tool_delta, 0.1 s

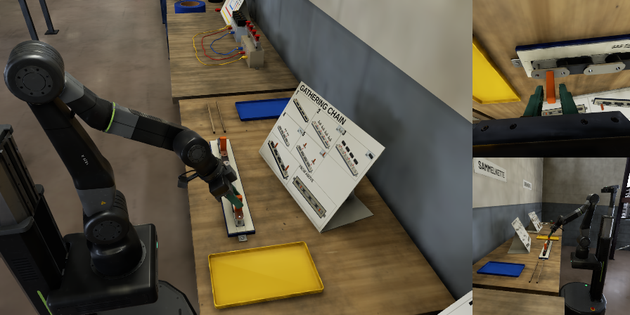R 6 706 725, 51 86 8, -16 1 99, 26. Base. Camera 793, 0 61 79, 100 0 0

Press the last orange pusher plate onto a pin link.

R489500480500500500540 B500500500
